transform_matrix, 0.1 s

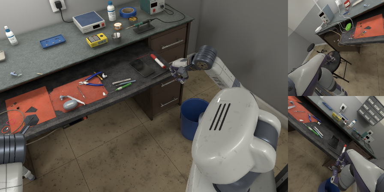R 244 -526 828, 8 -5 -100, 77 -63 10, 5, tips 17 32 107, 18 60 108, 7 45 65, -10 42 58, -22 41 52. L 635 75 907, 0 0 -100, -100 0 0, 96, tips 15 12 123, 21 -106 124, 4 -106 125, -13 -107 122, -28 -104 102. Base. Camera 161 234 1503, 22 -66 -72, -96 -27 -5
right matrix: 0.629 0.773 0.080 0.244 0.777 -0.627 -0.055 -0.526 0.008 0.097 -0.995 0.828; gripper: 0.005; thumb: 0.017 0.032 0.107; index: 0.018 0.060 0.108; middle: 0.007 0.045 0.065; ring: -0.010 0.042 0.058; little: -0.022 0.041 0.052
left matrix: 0.000 -1.000 -0.001 0.635 -1.000 0.000 -0.001 0.075 0.001 0.001 -1.000 0.907; gripper: 0.096; thumb: 0.015 0.012 0.123; index: 0.021 -0.106 0.124; middle: 0.004 -0.106 0.125; ring: -0.013 -0.107 0.122; little: -0.028 -0.104 0.102
base: 0.000 0.000 0.000

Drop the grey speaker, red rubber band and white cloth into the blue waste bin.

right matrix: 0.731 0.678 0.069 0.202 0.682 -0.728 -0.074 -0.550 0.000 0.101 -0.995 0.804; gripper: 0.000; thumb: 0.018 0.040 0.103; index: 0.019 0.052 0.104; middle: 0.007 0.045 0.063; ring: -0.010 0.043 0.057; little: -0.022 0.042 0.051
left matrix: 0.000 -1.000 0.000 0.635 -1.000 0.000 0.000 0.075 0.000 0.000 -1.000 0.907
